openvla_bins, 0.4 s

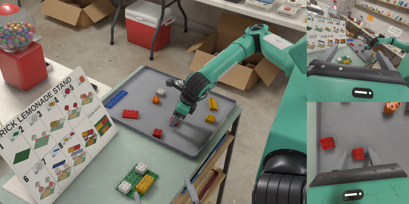R 83 68 1460, -37 63 68, 30 -61 73, 54. L 21 204 840, -21 -58 79, 95 -30 4, 110. Camera 1029, 1 -76 -65

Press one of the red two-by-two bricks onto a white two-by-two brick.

128 129 129 128 128 128 126 128 128 128 128 128 128 255
